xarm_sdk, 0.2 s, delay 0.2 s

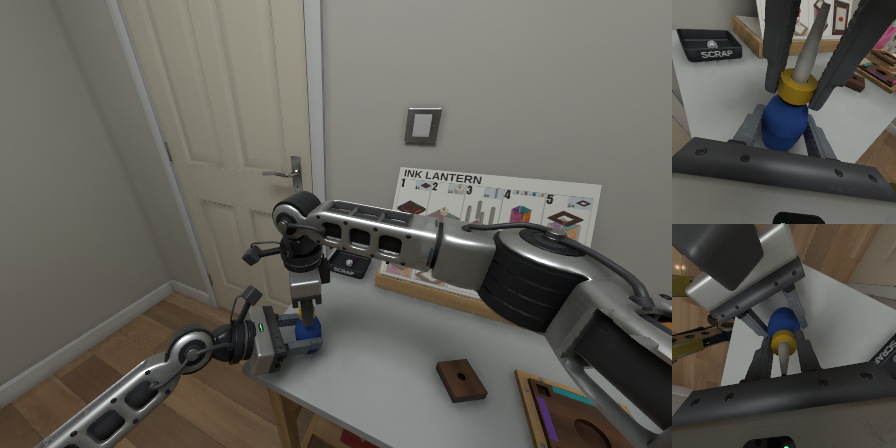R 427 123 102, 0 0 -100, 93 37 0, 30. L 429 121 45, 55 -74 -37, -80 -60 0, 53. Base. Camera 130 15 454, 88 15 -46, 17 -99 0
right.set_servo_cartesian([427.2, 123.1, 102.5, 179.9, 0.0, 111.8])
right.set_gripper_position(235)
left.set_servo_cartesian([429.1, 120.6, 45.1, -179.5, -68.0, -53.9])
left.set_gripper_position(407)
base.move(0.0, 0.0, 0.0)

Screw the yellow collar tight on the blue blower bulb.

right.set_gripper_position(377)
left.set_servo_cartesian([429.1, 120.6, 44.6, -179.3, -67.9, -53.9])
left.set_gripper_position(329)
base.move(-0.1, 0.0, 0.0)
